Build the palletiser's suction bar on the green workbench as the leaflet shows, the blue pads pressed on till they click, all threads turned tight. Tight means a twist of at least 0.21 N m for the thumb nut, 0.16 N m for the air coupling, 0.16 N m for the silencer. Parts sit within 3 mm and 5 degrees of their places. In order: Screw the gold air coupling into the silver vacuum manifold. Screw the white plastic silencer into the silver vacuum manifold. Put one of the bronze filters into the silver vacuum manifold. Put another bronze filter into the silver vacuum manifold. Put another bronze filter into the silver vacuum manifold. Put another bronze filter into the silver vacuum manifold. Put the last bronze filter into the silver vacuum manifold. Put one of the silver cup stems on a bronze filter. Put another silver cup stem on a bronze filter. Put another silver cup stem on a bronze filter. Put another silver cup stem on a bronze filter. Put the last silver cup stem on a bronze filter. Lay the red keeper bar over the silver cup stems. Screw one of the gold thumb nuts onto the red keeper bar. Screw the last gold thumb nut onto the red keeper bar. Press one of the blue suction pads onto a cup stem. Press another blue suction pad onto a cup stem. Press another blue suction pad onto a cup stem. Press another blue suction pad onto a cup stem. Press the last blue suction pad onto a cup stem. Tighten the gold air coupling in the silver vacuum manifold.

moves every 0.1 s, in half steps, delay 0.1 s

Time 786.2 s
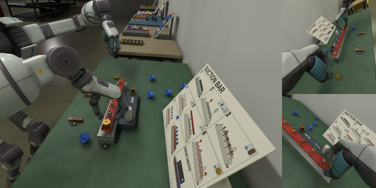C533 R473601366500600500598500522040t522528653i534588654m509588654e360567288 L457582486500600500433500574018t521461653i534423655m509423654e376563591

hold
hold
hold
hold
R494508475e482500487
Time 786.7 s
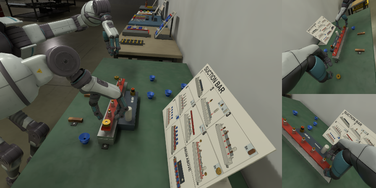C533 R473601366500600500598500522040t522528653i534588654m509588654e360567288 L457582486500600500433500574018t521461653i534423655m509423654e376563591

R490516454e471506479
R508516465e489508492
R532514493e514504511
R533506518
R522504526t500503500
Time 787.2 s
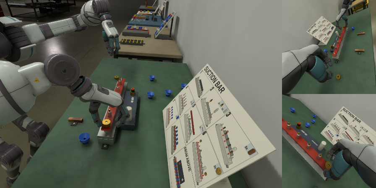C533 R476604361499600500598501522049t520519653i534588654m509588654e359568288 L457582486500600500433500574018t521461653i534423655m509423654e376563591

R524502526t501510500
R534502516t501514499
R547504500t500518499
R550504478t496521498
R531504453t492517498
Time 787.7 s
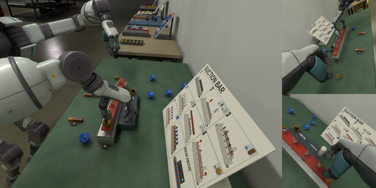C533 R485604365499600500598501521038t526529653i534588654m509588654e366568293 L457582486500600500433500574018t521461653i534423655m509423654e376563591

R501504439t493509498e472502477
R466500462t498497500e463498469
R448496497t500492501e462498471
R457498523t501491501
R476502534t503488502
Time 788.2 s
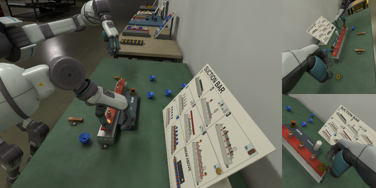C533 R478604357500600500598500522035t516533652i534588654m509588654e359568287 L457582486500600500433500574018t521461653i534423655m509423654e376563591

R491504537t507491502
R502500537t511496501
R510498538t516499501
R515496541t521503502
R510494546t525508502
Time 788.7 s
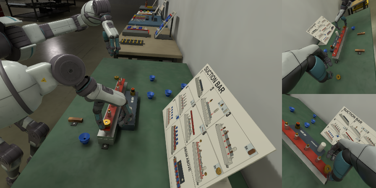C533 R479604362500600499597501523053t505515652i534588654m509588654e362568289 L457582485500600500433499574018t521461653i534423655m509423654e376563591

R499490551t528515501
R482486521t517524499e496488497
R463484489t499508499e473486479
R467488480t495502500
Rt489498500
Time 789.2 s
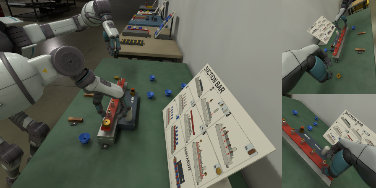C533 R473601366500600499598500522037t529530653i534588654m509588654e360566288 L457582486500600500433500574018t521461653i534423655m509423654e376563591

Rt492498500
Rt495498500
hold
hold
R498498498
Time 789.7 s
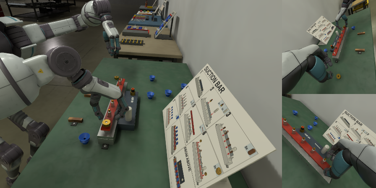C533 R473601366500600500598500522040t522528653i534588654m509588654e360566288 L457582486500600500433500574018t521461653i534423655m509423654e376563591

R498500498
hold
hold
hold
R498504489500480500500t499503500i500497500m500498500
R498508479500458500500t499505500i500495500m500496500
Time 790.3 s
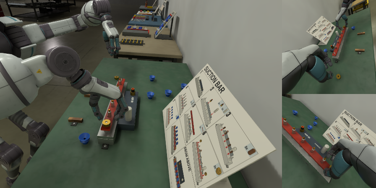C533 R473601366500600499596501527039t522528653i534588654m509588654e359567288 L457582486500600500433500574018t521461653i534423655m509423654e376563591

R497510473502452500500
R498508475502456500500t500504500i500495500m500496500
R500506480500466500500t500499500i500495500m500496500
R500504486500474500500t499499500i500495500m500496501e496506497
R499502492500484500500i500495500m500496501
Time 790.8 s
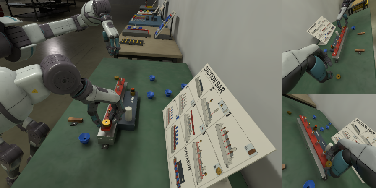C533 R472603360500600500581500559029t522531653i534580655m509582654e357572286 L457582486500600500433500574018t521461653i534423655m509423654e376563591

R499502496500492500500i500495500m500496500
R498500498500496500500i500495500m500494500
Ri499500500m500494500
R500502498500498502500t500505499i499498499m500498499
Rt501514497i498494498m499495497
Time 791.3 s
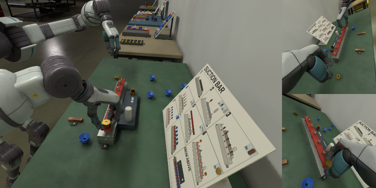C533 R472603360500600500578500563026t521531653i534577655m509577655e357572286 L457582486500600500433500574018t521461653i534423655m509423654e376563591

Rt502523494i498489496m499491495
Rt503526492i498486495m499488494
R498500498500504500500t502524492
R498500498500522500500t502524492i498485495m500488495
R498500500500542500500
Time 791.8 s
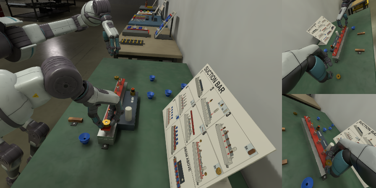C533 R472604359499600500582501558018t521538652i534576654m508575653e357572286 L457582486500600500433500574018t521461653i534423655m509423654e376563591

R500500500500552500500i497485495
R500500500500556500500e494476497
R500500498498558500500
R500500498498556500500
R500500498498556500500t506524492
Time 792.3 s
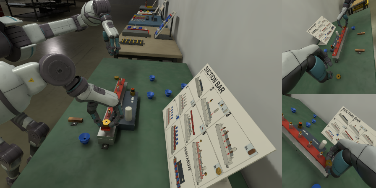C533 R472604360499600500599501512017t518538652i534575654m509576654e356567285 L457582486500600500433500574018t521461653i534423655m509423654e376563591

R500500498498556500500e518478513
R500498498498556500500
R500498498498556500500
R500500498498556500500t507524492
R500498498500554500500e535482531
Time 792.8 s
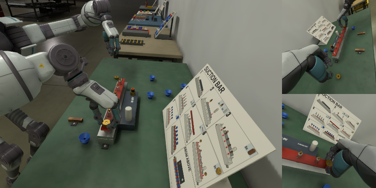C533 R472604360500600501592500461017t518537652i534575654m509576654e363564290 L457582486500600500433500574018t521461653i534423655m509423654e376563591

R500498498500542502500
R498498498498528502500t510524492
R499498496498522502500
R499498496498520500500t512524492
R498500500500496500500
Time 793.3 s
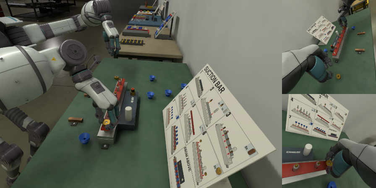C533 R472604360500600500578500438017t516537652i535574654m509576654e368562295 L457582486500600500433500574018t521461653i534423655m509423654e376563591

hold
Rt513525492
hold
hold
R500498498t508518495i497490497m499491497
